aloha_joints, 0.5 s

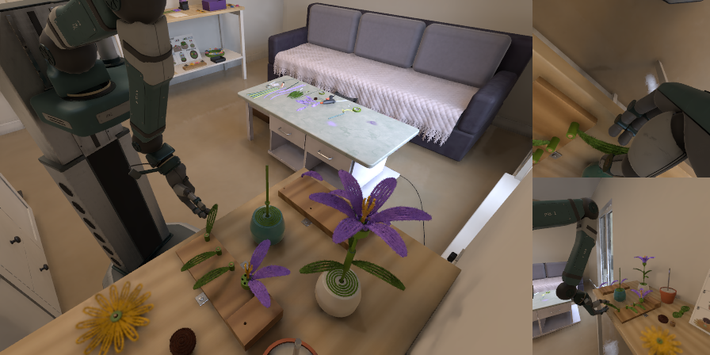R joints 4 60 145 -71 -163, 440 -50 895, 96 -24 -14, -9 24 -97, 22, tips 15 28 124, 23 65 126, 6 65 126. Torso joints 757. Base. Camera 823 -403 1443, -35 66 -66, 88 47 -1
[0.068, 1.052, 2.529, -1.238, -2.847, 0.23, 0.015, 0.028, 0.124, 0.023, 0.065, 0.126, 0.006, 0.065, 0.126, 0.757, 0.000, 0.000, 0.000]

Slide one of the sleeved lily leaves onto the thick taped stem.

[0.082, 1.054, 2.460, -1.172, -2.856, 0.23, 0.015, 0.028, 0.124, 0.023, 0.065, 0.126, 0.006, 0.066, 0.126, 0.757, 0.000, 0.000, 0.000]
